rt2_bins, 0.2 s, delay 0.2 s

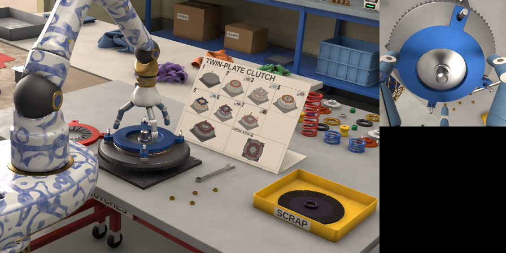R 492 70 107, 0 -1 -100, 51 -86 1, 142, tips 0 -92 139, 76 51 137, -78 51 137. Base. Camera -734 -1134 822, 71 60 -37, 66 -75 6

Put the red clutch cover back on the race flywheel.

0 128 128 128 128 128 128 59 128 128 128 128 127 128 129 128 128 128 128 128
